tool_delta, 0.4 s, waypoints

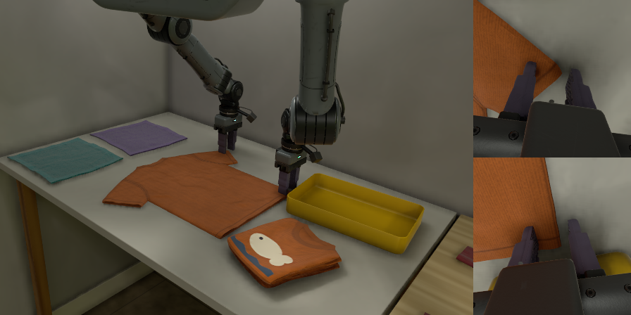R 188 597 1160, 0 100 0, 64 0 77, 37. L 2 593 1428, 0 100 0, 63 1 77, 37. Base. Camera 612, 2 40 92, 100 -6 0

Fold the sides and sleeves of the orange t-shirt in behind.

R500500500500500500500 L501500500500500499500 B500500500
